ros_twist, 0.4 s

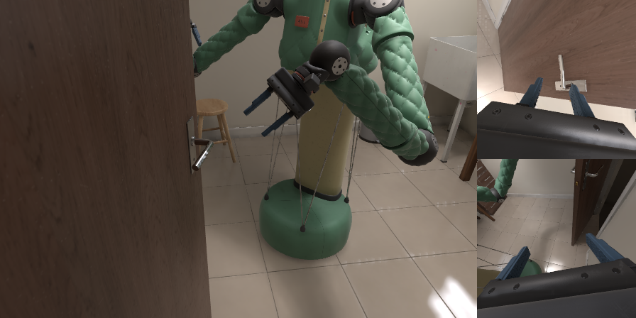R 563 -309 1148, 33 73 -60, 92 -39 4, 110. L 875 242 1099, 66 -46 -60, 3 -77 63, 53. Camera 1460 641 1422, -68 -53 -51, -61 79 0

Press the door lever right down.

right_twist: {linear: {x: 0.000, y: 0.000, z: 0.000}, angular: {x: 0.00, y: 0.00, z: 0.00}}
right_gripper: {position: 0.110}
left_twist: {linear: {x: 0.118, y: -0.065, z: -0.055}, angular: {x: -0.42, y: 0.30, z: 0.30}}
left_gripper: {position: 0.050}
